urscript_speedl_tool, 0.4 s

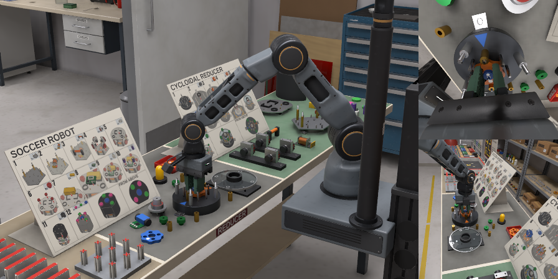R -55 838 1715, 1 100 0, -80 1 59, 19. Base. Camera 899, -1 37 93, 100 2 0

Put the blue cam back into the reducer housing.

speedl(in_tool([0.000, 0.000, 0.000, 0.00, 0.00, 0.00]), a=5)
rq_move(162)
set_base([0.000, 0.000, 0.000])
